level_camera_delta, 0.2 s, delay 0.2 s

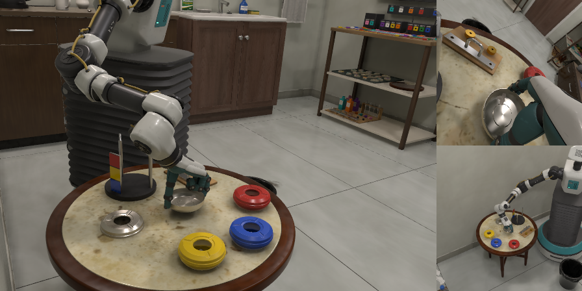R -52 484 829, 1 100 1, 75 -1 66, 91, tips 15 -6 125, 24 101 126, 6 100 126, -9 40 59, -20 39 54. Base. Camera 1030, 2 38 93, 100 -6 0

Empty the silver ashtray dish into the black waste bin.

R554483583500497499485t500522502i499487503m500490500r499502496l500501499 B500500500
